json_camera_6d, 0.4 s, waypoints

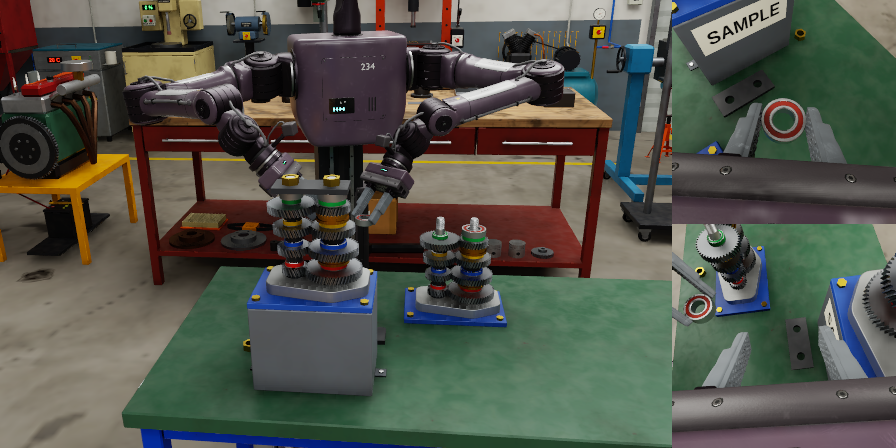R -41 -34 1317, 72 68 13, -17 35 -92, 64. L 65 -19 1438, -51 83 -23, -70 -24 68, 40. Base. Camera 719, -2 -93 -36
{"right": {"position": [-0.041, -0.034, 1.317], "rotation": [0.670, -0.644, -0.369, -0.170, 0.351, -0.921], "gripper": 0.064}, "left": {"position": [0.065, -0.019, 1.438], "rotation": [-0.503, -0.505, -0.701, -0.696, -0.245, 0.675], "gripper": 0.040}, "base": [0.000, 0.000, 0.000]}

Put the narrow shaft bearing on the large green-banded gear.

{"right": {"position": [-0.160, 0.077, 1.343], "rotation": [0.649, -0.600, -0.467, -0.317, 0.345, -0.883], "gripper": 0.049}, "left": {"position": [0.182, -0.053, 1.403], "rotation": [-0.491, -0.499, -0.714, -0.714, -0.238, 0.658], "gripper": 0.000}, "base": [0.000, 0.000, 0.000]}
